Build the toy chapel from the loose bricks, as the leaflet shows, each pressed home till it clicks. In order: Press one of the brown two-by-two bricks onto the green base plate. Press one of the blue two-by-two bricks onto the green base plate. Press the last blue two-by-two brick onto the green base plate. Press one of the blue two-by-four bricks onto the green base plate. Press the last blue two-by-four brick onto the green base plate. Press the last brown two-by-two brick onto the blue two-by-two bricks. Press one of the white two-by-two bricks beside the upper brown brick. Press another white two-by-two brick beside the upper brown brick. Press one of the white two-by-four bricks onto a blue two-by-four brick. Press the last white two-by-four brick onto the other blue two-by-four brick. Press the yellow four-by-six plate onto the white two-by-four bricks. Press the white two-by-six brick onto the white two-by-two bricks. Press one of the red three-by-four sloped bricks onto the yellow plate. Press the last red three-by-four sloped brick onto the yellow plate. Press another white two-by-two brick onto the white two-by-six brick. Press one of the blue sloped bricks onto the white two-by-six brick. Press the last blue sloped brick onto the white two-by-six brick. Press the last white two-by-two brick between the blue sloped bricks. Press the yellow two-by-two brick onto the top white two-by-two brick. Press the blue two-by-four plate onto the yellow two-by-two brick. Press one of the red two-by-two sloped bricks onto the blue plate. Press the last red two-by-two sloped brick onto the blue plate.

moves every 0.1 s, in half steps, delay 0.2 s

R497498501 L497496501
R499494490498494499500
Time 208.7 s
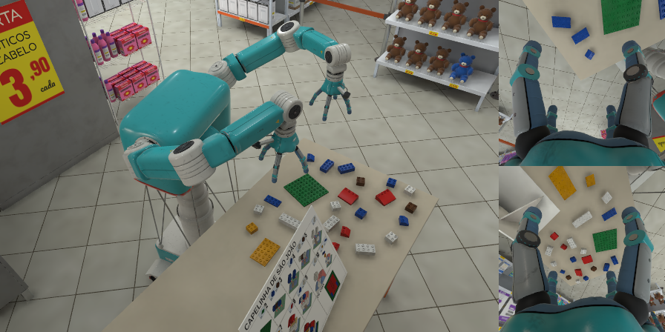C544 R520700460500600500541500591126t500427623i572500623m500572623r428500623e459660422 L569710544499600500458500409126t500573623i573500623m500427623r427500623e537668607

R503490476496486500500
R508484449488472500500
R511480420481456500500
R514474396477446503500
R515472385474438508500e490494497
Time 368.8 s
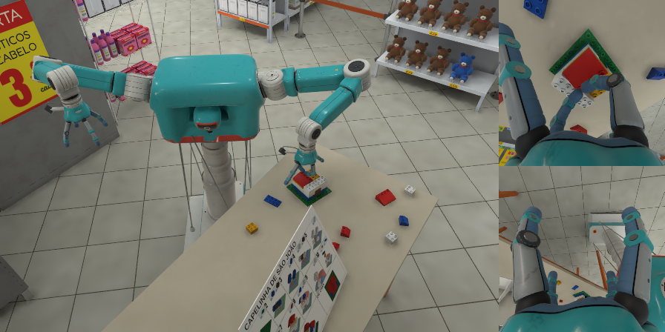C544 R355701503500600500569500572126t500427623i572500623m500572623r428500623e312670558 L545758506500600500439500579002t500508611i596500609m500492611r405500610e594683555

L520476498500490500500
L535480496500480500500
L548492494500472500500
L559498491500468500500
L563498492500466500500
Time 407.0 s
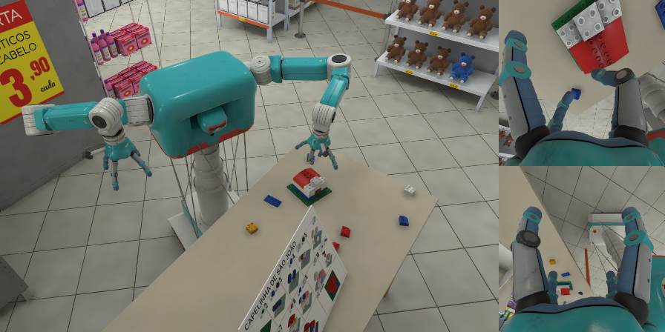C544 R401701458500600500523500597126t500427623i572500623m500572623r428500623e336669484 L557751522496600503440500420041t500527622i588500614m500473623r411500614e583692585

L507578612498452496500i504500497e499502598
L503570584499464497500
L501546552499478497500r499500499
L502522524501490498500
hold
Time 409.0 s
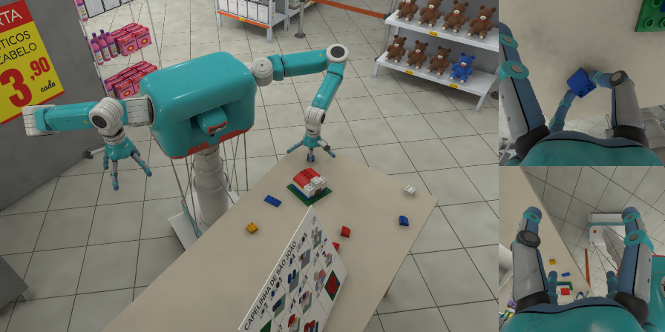C544 R401701458500600500524500597126t500427623i572500623m500572623r428500623e336670484 L557778551500600500481500402030t500521624i596500608m500478624r404500608e585697612

L501484498500498500500t500484491i496500503m500524486r503500503
L500468493500494500500t500476484i495500504m500536474r505500504
L500440472498486499500t500474482i495500504m500537472r505500504
L503416448500474500500t500474483i495500504r505500504
L505408419500460500500i495500504r505500504
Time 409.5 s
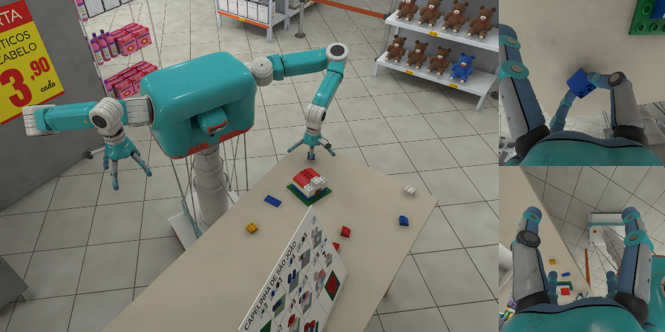C544 R401701458500600500524500597126t500427623i572500623m500572623r428500623e336670484 L557773550500600500484500401025t500519623i593500611m500480623r407500611e585695612

L506410396500448500500i494500504r505500504
L508432386500442500500i494500504r506500504e492486402
L508458386500442500500i494500504r506500504
L508480390498446499500i494500503r506500503
L508492402498452499500i494500503r506500503
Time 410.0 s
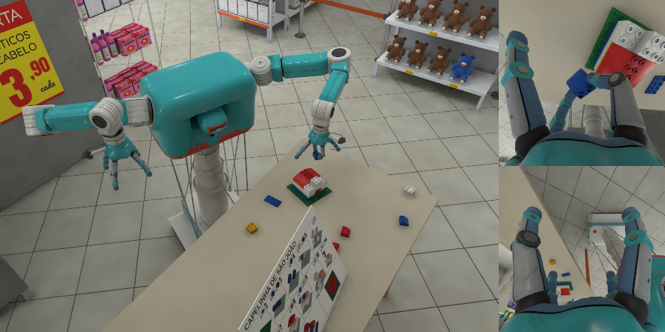C544 R401701458500600500524500597126t500427623i572500623m500572623r428500623e336670484 L560753525500600501526501404025t500518622i585500617m500480623r414500617e585691595

L507500430498464499500
L504504458498478499500i495500502r505500503
L501508482498488499500
L500510496
L500508500
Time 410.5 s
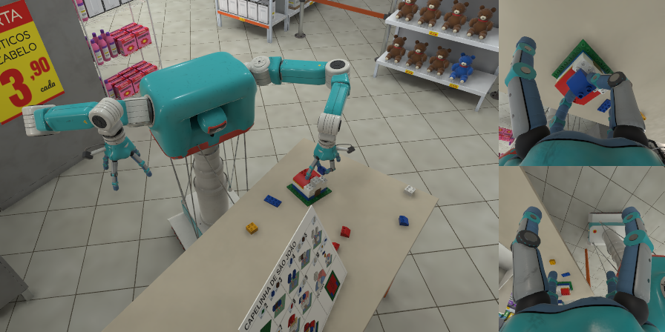C544 R401701458500600500524500597126t500427623i572500623m500572623r428500623e336670484 L562753505500600500557500418025t500518622i577500621m500480623r422500621e580693575

hold
hold
hold
L502506501501502503500
L503514499502502504500
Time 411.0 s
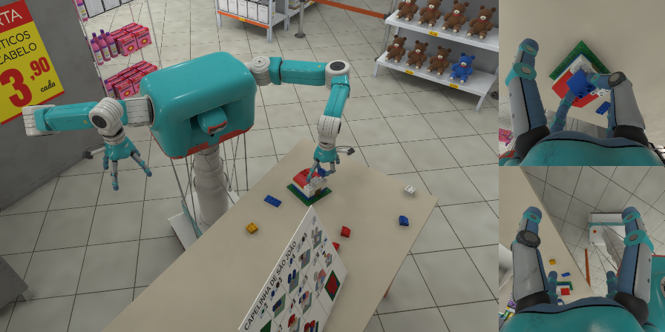C544 R401701458500600500524500597126t500427623i572500623m500572623r428500623e336670484 L562754505501600500558500418025t500518622i576500621m500480623r424500622e580694574

L500518500
L499516502
L497518501
L497518498
L497512501
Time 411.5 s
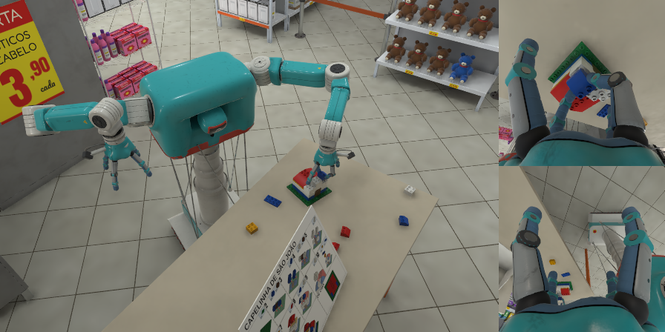C544 R401701458500600500524500597126t500427623i572500623m500572623r428500623e336670484 L562759505499600501557502418025t500518622i576500621m500480623r424500622e580696574

L498504503
L498500503
L499500502
L499504502
L499508502
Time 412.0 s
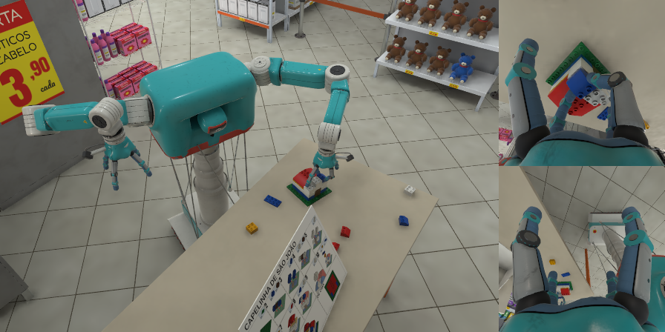C544 R401701458500600500524500597126t500427623i572500623m500572623r428500623e336670484 L562761504499600501557502418025t500518622i576500621m500480623r424500622e580698573

L498512503502500501500
L500518504
L500522504
L500520504
L499520506503500499500
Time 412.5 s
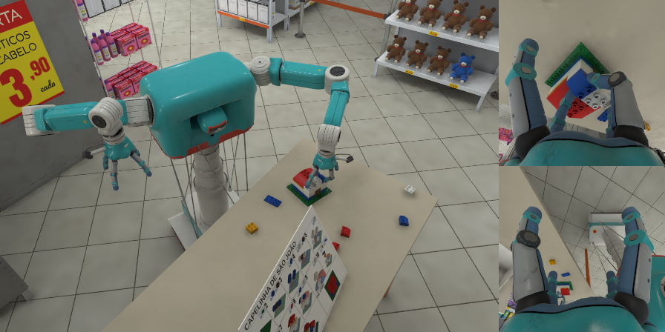C544 R400701458500600500524500597126t500427623i572500623m500572623r428500623e336670484 L562763504499600501557502418024t500518622i576500621m500480622r424500622e580699573

hold
hold
hold
L500510504502500501500t500486493m500521490
L501504503500500500500t500499500m500501500
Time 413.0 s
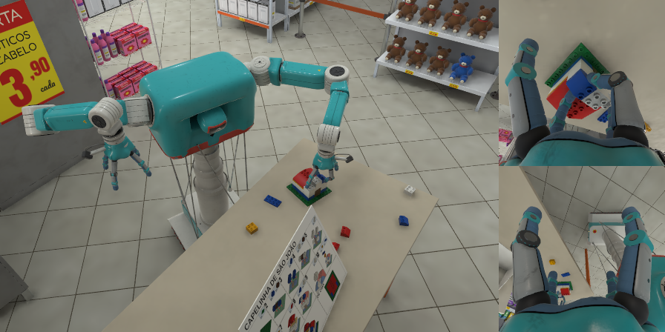C544 R400701458500600500524500597126t500427623i572500623m500572623r428500623e336670484 L562763505499600501557501418024t500519622i576500621m500481622r424500622e580699573

L499498502t500501500m500499500
L499494502t500502500m500498500
L499494502t500503500m500498500
L500492500i501500499m500498500r499500499
L502480501i503500499r497500499
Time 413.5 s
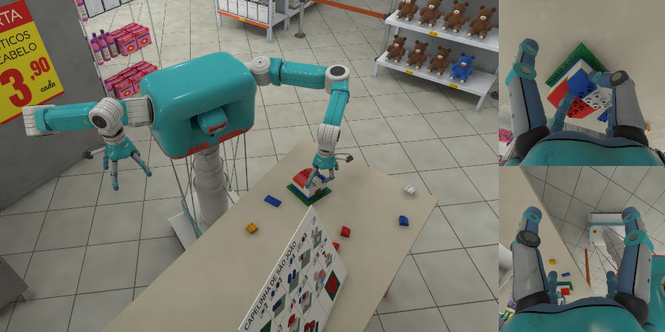C544 R401701458500600500524500597126t500427623i572500623m500572623r428500623e336670484 L562763505499600501557501418030t500522622i576500621m500478623r424500622e580698573

L504468505t500504500i508500496m500496500r491500495
L520464514500504500500t500505500i514500492m500495500r488500493
L540468527500508500500i513500492r488500492
L566478545500510500500i512500492r489500491
L586492559500512500500i508500494r493500494
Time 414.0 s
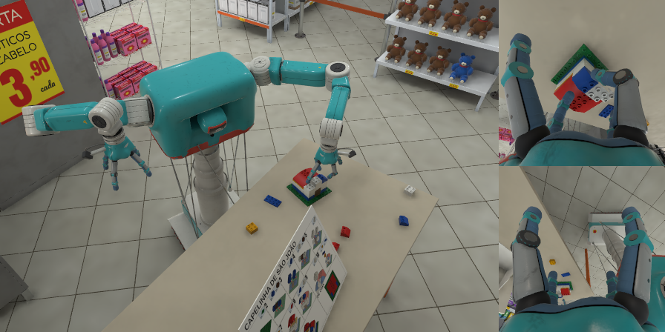C544 R401701458500600500524500597126t500427623i572500623m500572623r428500623e336670484 L565757506499600501555501417040t500527623i585500616m500473623r415500617e581696575

L599498564500514500500i505500496r494500495
L599498564500516500500
L596498562500516500500e508488556
L585502556500514500500i501500499e505494545
L561510542500508500500e504504528
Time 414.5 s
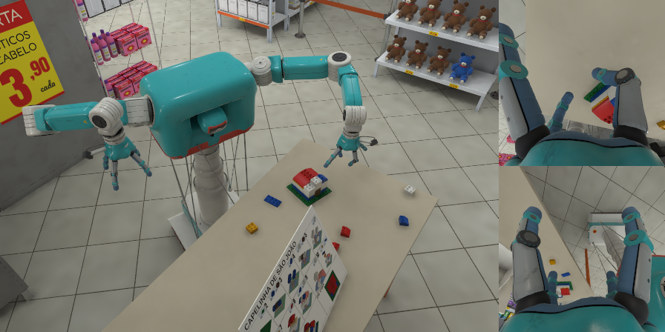C544 R401701458500600500524500597126t500427623i572500623m500572623r428500623e336670484 L588755522499600501545501410043t500528623i595500609m500472623r404500609e585694592

L539518528501506498500e502506515
L519510511
hold
L499498502500500500500
L497498501
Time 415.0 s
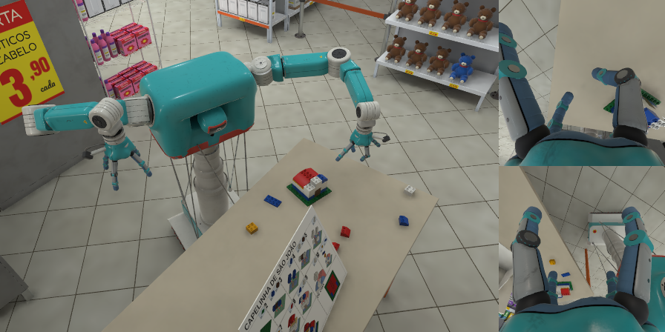C544 R401701458500600500524500597126t500427623i572500623m500572623r428500623e336670484 L601758530500600501539501408043t500528623i596500609m500472623r404500609e585694599

hold
hold
hold
L498496499
hold
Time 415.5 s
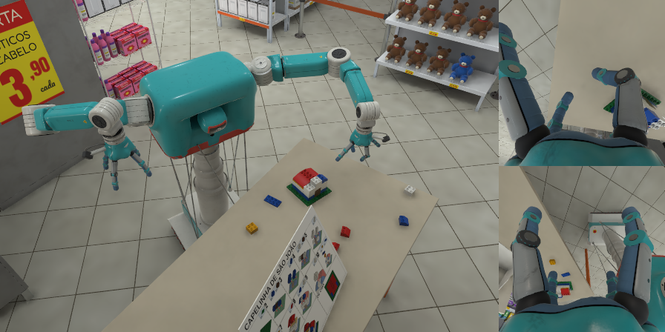C544 R401701458500600500524500597126t500427623i572500623m500572623r428500623e336670484 L600758530499600501539501408043t500528623i596500608m500472623r404500609e585694599

hold
hold
B502500496
B508500484
B517500466
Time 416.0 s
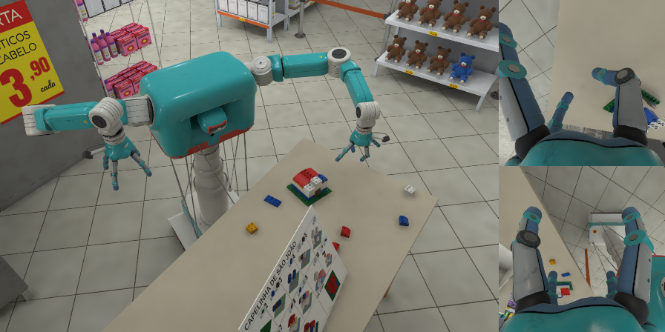C544 R401701458500600500524500597126t500427623i572500623m500572623r428500623e336670484 L600758530500600501539501408043t500528623i596500608m500472623r404500609e585694599

R498500499 L499500497 B525498449
L499500495 B530497437
R497498501 L498498496 B534496432
B534494438
B532492448
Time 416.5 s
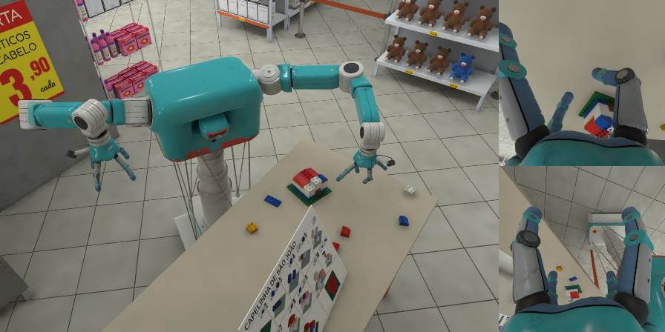C544 R387701457500600500539500592126t500427623i572500623m500572623r428500623e329670491 L596758494500600501523501403043t500528623i596500608m500472623r404500609e592694571

R500498500 B528491463
L502498504 B521489482
R502498501 B512488500
R501496505 L504494509
hold
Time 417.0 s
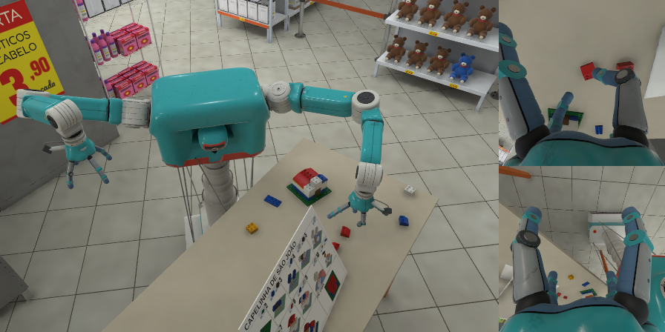C544 R372701457500600500557500582126t500427623i572500623m500572623r428500623e321670506 L584759451500600502502502400043t500528623i596500608m500472623r404500609e595694522

R501496503
hold
hold
L500498500
hold
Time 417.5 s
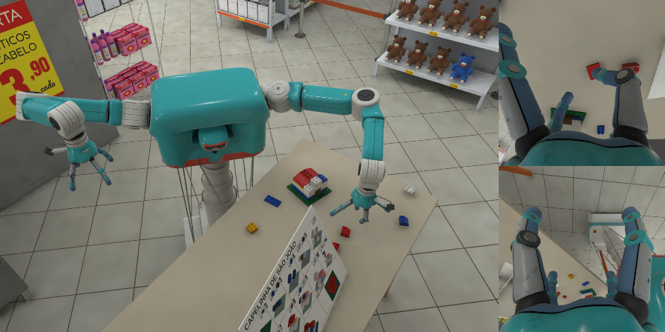C544 R374701455500600500555500583126t500427623i572500623m500572623r428500623e322670502 L586758455500600501505501400043t500528623i596500608m500472623r404500609e596694525

hold
hold
L516502505500502500500 B500500500
L538506511499504502500
L570514519500508504500
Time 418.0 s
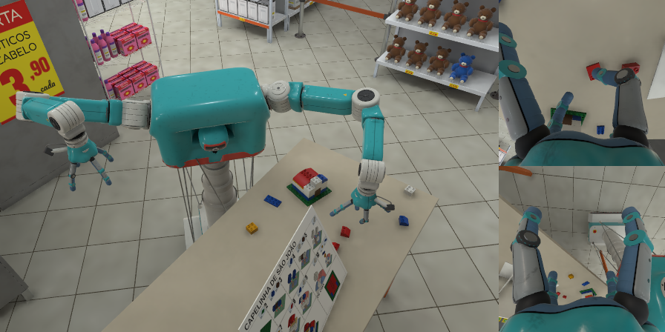C544 R374701455500600500555500583126t500427623i572500623m500572623r428500623e322670502 L587758455500600501505501400043t500528623i596500608m500472623r404500609e596694525

L600520523499512506500
L619526527499516506500
L625526529499516506500
L619526527500516507500
L608524526501516505500
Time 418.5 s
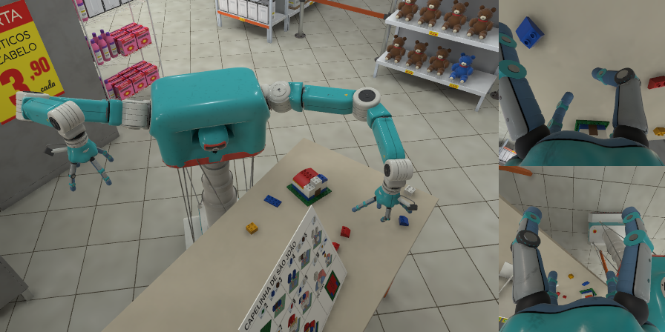C544 R374701455500600500555500583126t500427623i572500623m500572623r428500623e322670502 L610764460495600501495500400043t500528623i596500608m500472623r404500609e598697530

L581518521501512503500
L552508515499506502500
L525502508
hold
hold
